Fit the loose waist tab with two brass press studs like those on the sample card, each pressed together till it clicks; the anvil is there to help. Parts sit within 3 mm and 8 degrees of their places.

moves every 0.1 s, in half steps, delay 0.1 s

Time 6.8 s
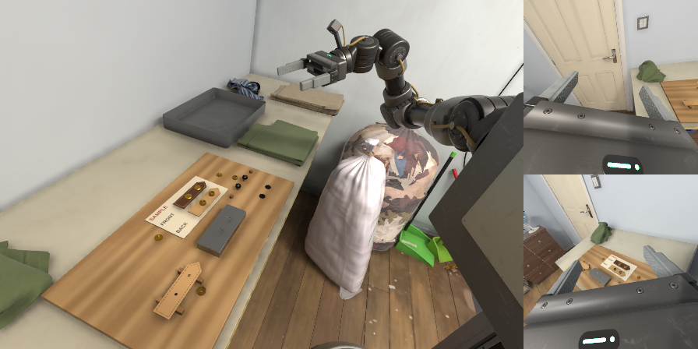C537 R522549415412529461461504592110e624573454 L493533204405517525529540587110e587550141

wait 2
R498502499
R493506498498500499500
R488510495497500497500e490504501
R486516493495500495500e485504500
R481520490495500495500e481508499
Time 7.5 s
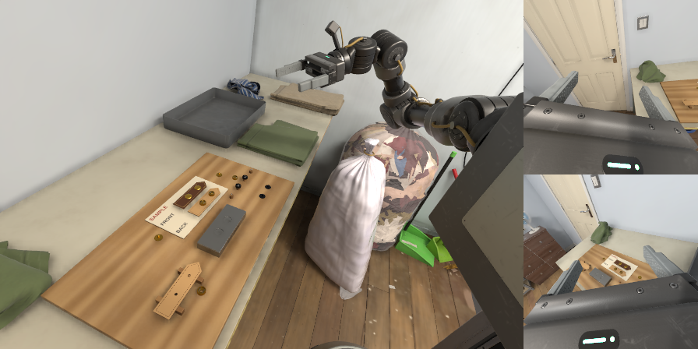C537 R520551415413530461461506592110e622574454 L493533204405517525529540587110e587550141

R478524487494500493500e477508500
R473528484494502491500e471508499
R470534481493502489500e471506499
R469538477493500489500e468508498
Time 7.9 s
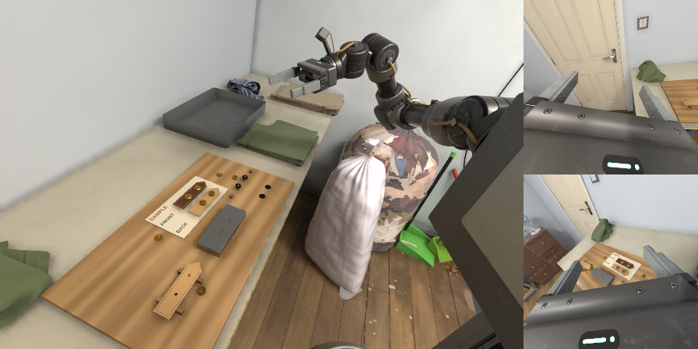C537 R514557411414533460462513592110e617575454 L493533204405517525529540587110e587550141

R466540474493500489500e467506498
R464544472493500487500e465504499
R465546470494502485500e458502498
R467550467496502485500e456502497
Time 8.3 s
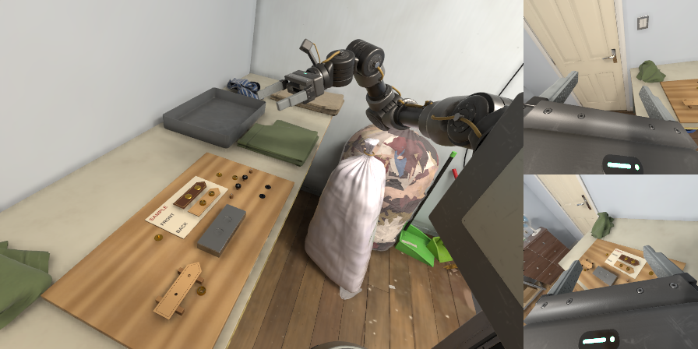C537 R508565407417538459463520591110e609576453 L493533204405517525529540587110e587550141

R466552463498502484500
R466554463498500484500
R468556465500500484500e456494497
R472558466502502483500e456490497
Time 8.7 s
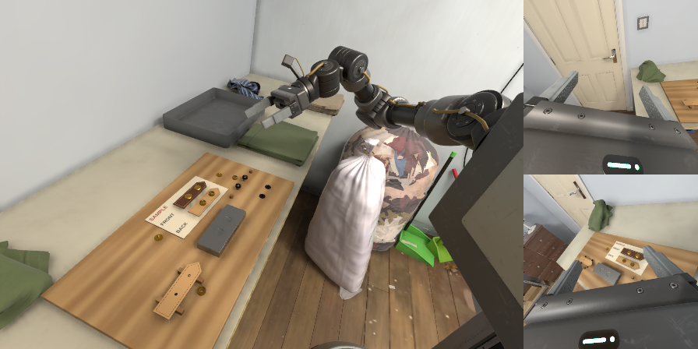C537 R501576399421546459467525591110e600576452 L493533204405517525529540587110e587550141

R475556469506504484500e456486497
R478556471508504483500e456484497
R481556474509504485500e457482495
R484556479511504485500e463478499
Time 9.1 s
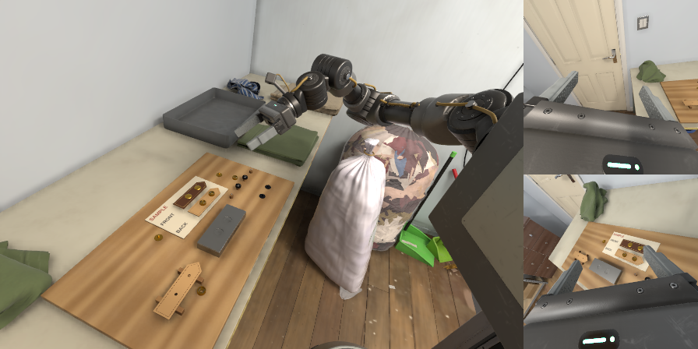C537 R496587393426557463472525593110e591572452 L493533204405517525529540587110e587550141

R488556485511504485500e462480496
R490552492513504486500e464476497
R493550496513506488500e468476496
R494546502513506488500e470474497
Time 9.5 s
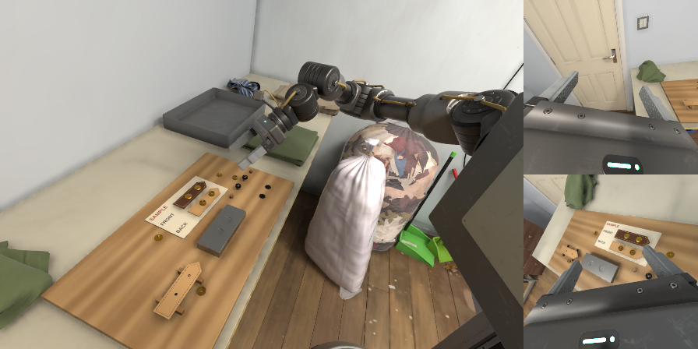C537 R493599390431566470477519595110e583568451 L493533204405517525529540587110e587550141

R498542507514506490500e474474496
R499538511514506490500e477476500
R502534514514506492500e479478497
R502530516513506493500e483482498
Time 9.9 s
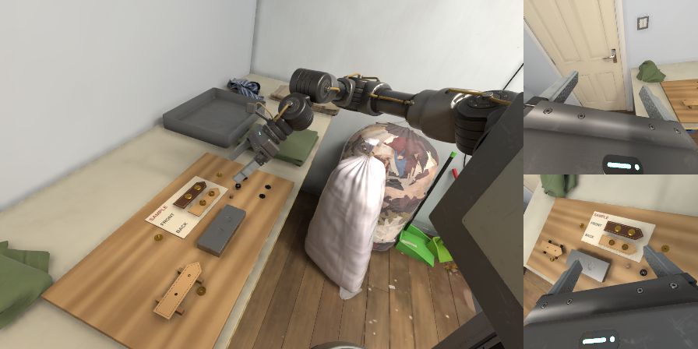C537 R492607392435573480483511598110e578563450 L493533204405517525529540587110e587550141

R502526516513504495500e485480498
R500520516511504495500e487480499
R502516516510504497500e491484498
R502512514508504498500e494488500
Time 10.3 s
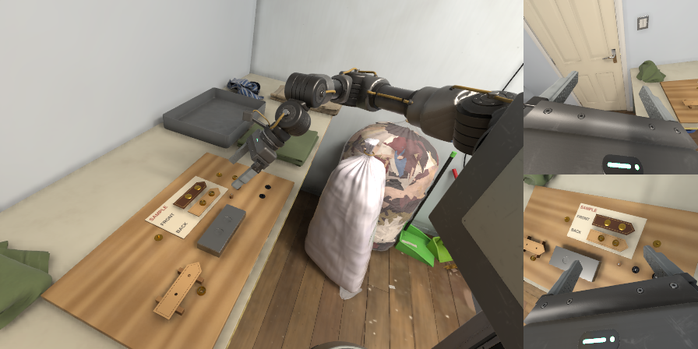C537 R493612395437577488486504599110e576559450 L493533204405517525529540587110e587550141

R503510510506502498500e496494499
R502506506504502499500e496496499
Re495494497
hold
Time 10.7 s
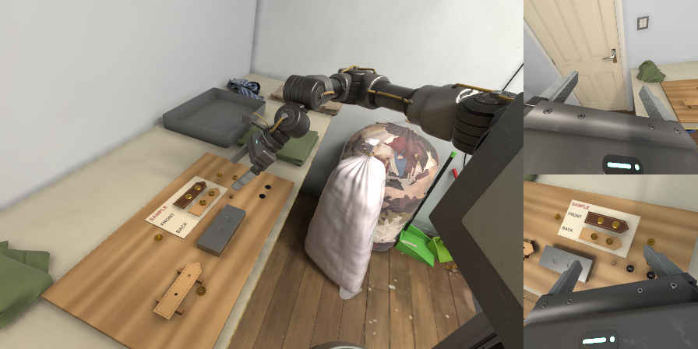C537 R493614397438578493488500599110e575558450 L493533204405517525529540587110e587550141

R500500500
hold
hold
R491504515500500500460
R483510531499500498460
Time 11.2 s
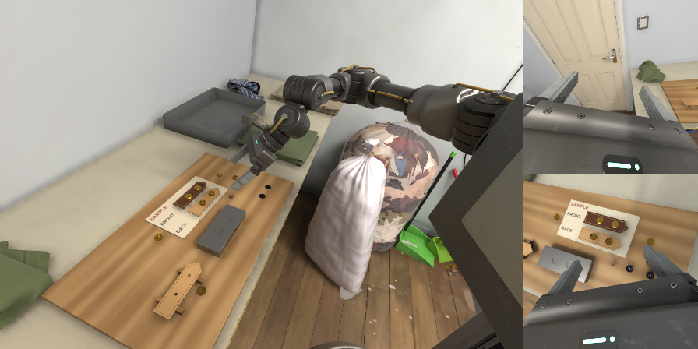C537 R493614397438578493488500599110e576558450 L493533204405517525529540587110e587550141

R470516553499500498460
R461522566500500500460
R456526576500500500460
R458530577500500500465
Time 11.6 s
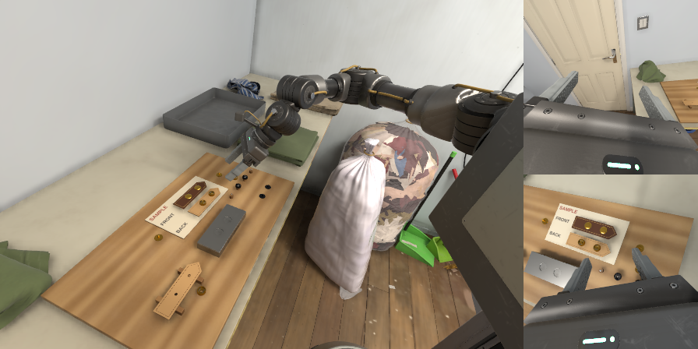C537 R486618408438578492488500599058e578559451 L493533204405517525530540587110e587550141

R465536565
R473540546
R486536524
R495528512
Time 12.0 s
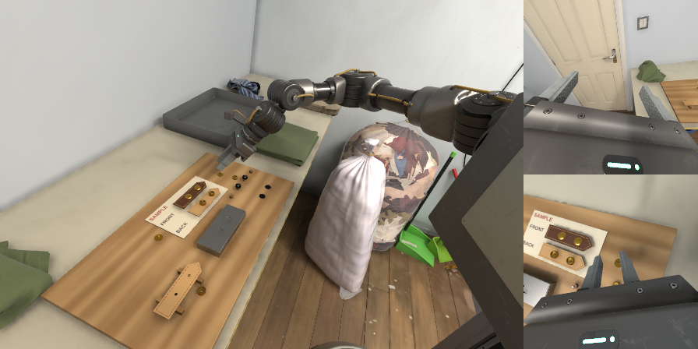C537 R479625420439579492488500599031e578562450 L493533204405517525530540587110e587550141

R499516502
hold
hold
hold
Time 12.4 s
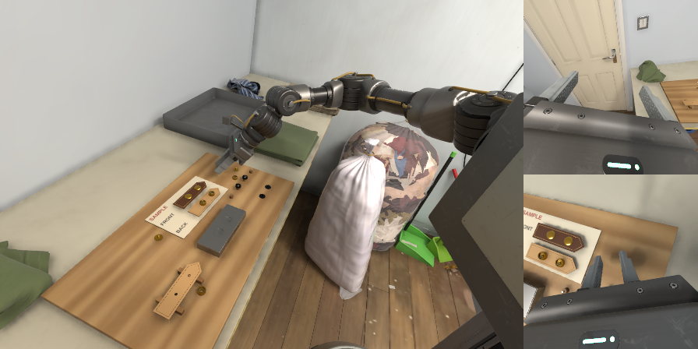C537 R479628421439579492488500599031e578563450 L493533204405517525529540587110e587550141

hold
R500488500
R502478501
R512470507500502500500
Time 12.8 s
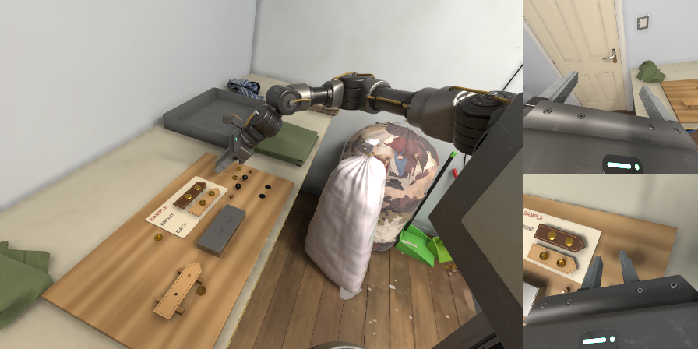C537 R479626421438578492488500599031e578562450 L493533204405517525529540587110e587550141

R527474518500506500500
R548480533500510500500
R563494544500514500500
R563510544500514500500
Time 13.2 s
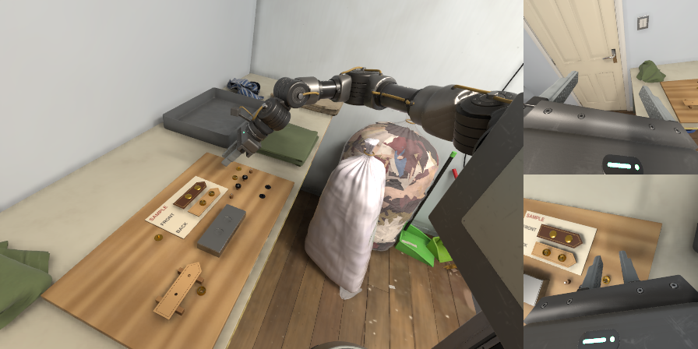C537 R488622427438578497495500600031e587558454 L493533204405517525530540587110e587550141

R550522534500512500500
R528528520
R513526509
R503516503
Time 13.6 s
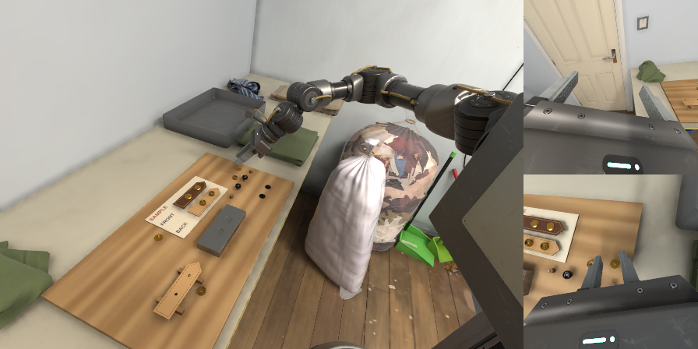C537 R495627432438578500500500600031e594558456 L493533204405517525529540587110e587550141

hold
R500500500
hold
hold
R498516501
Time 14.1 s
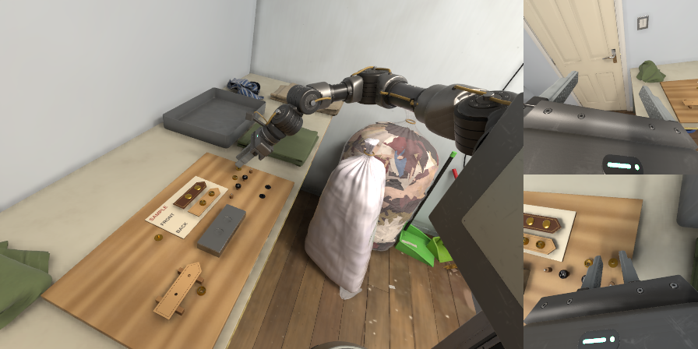C537 R495628432438578500500500600031e594558456 L493533204405517525529540587110e587550141

R498530501
R500532500
R500522500
R500510500
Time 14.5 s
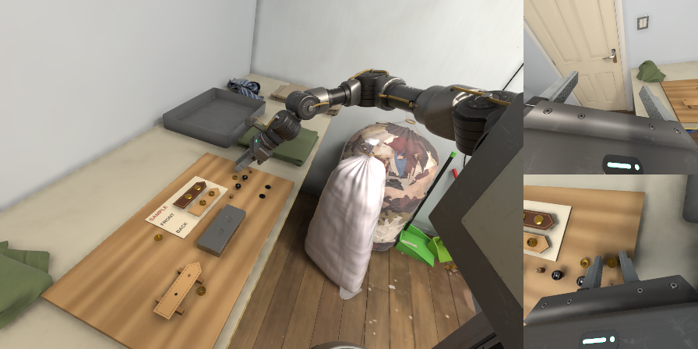C537 R495633432438578500500500600031e593560455 L493533204405517525530540587110e587550141

hold
R500502500
R500502500499500498469
hold
hold
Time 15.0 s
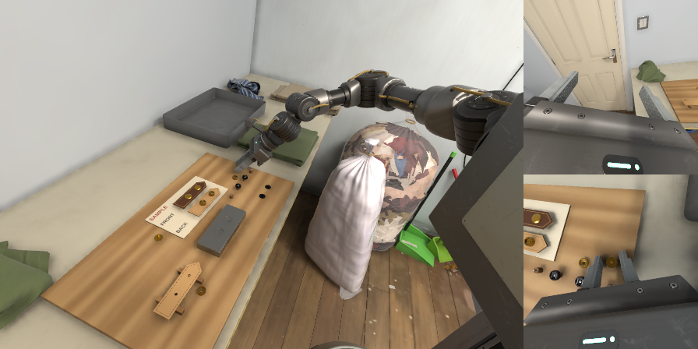C537 R495633432438579500500500600025e593560455 L493533204405517525529540587110e587550141

hold
R499500498
R499488498
R499472498
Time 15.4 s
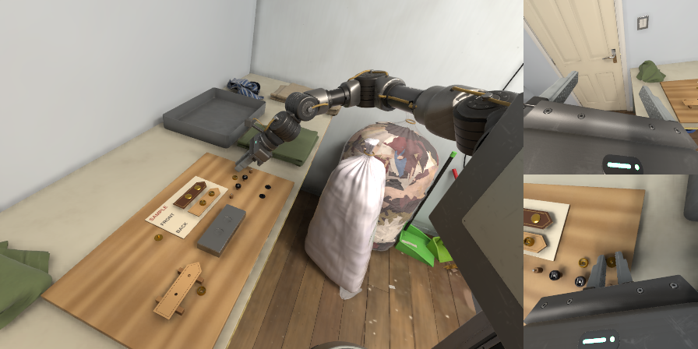C537 R495633432439579500500500600018e593560455 L493533204405517525529540587110e587550141

R499452490500498500500
R500442475500496500500
R497450447500488500500
R496470422500482500500
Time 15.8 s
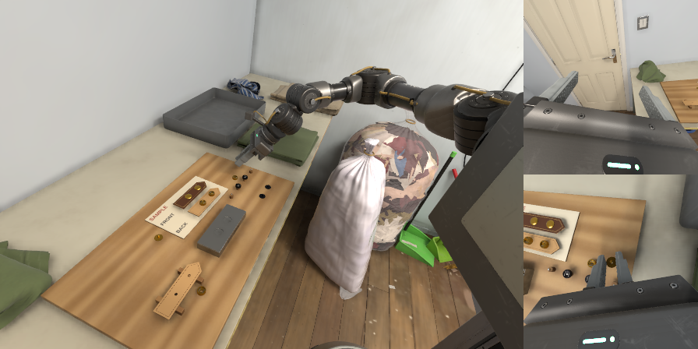C537 R495624429438579499498500600018e592557456 L493533204405517525529540587110e587550141

R495490400500476500500e464506491
R494502390500474500500
R495504386500474500500
R496506383500474500500
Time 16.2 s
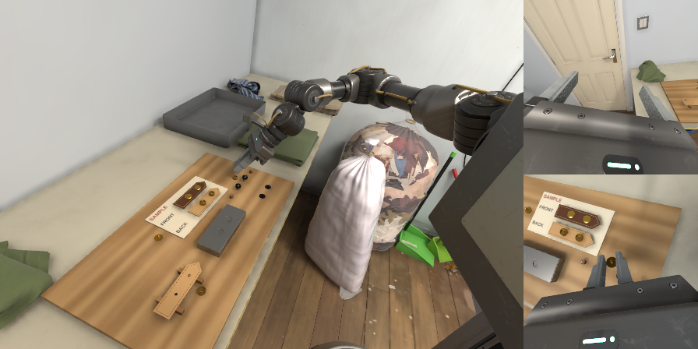C537 R493622405440579487479500598018e583560453 L493533204405517525529540587110e587550141

R496504383498474501500
R496506383498472501500
R497504385500472500500
R497504387499474498500
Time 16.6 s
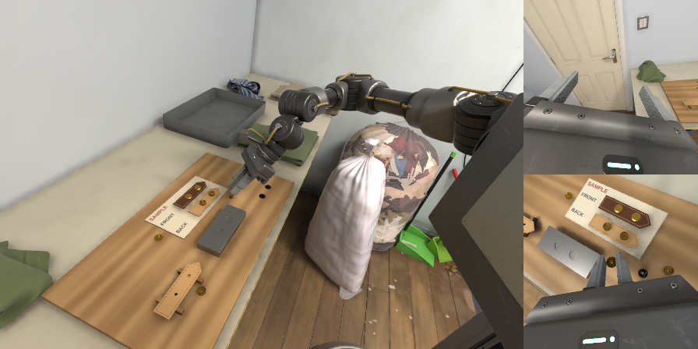C537 R493623384442578477463500593018e571565447 L493533204405517525529540587110e587550141

R497504393499476498500e436516461
R497504410500478500500e444508461
R498502430500484500500
R499502457500490500500
